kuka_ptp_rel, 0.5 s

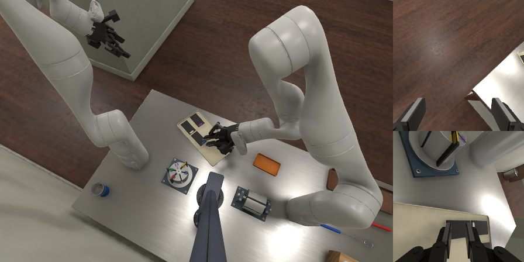R joints 64 50 33 144 65 -76 55, 200 61 908, -17 75 -65, 41 65 64, 20. L joints -38 19 17 112 -43 67 126, 412 489 1067, 37 -44 -82, -74 -67 2, 85. Camera -102 19 1644, 40 13 -91, 31 -95 0

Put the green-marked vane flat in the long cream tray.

R: PTP_REL {A1 5.53, A2 -10.49, A3 -3.46, A4 -1.89, A5 0.93, A6 15.65, A7 -20.17}
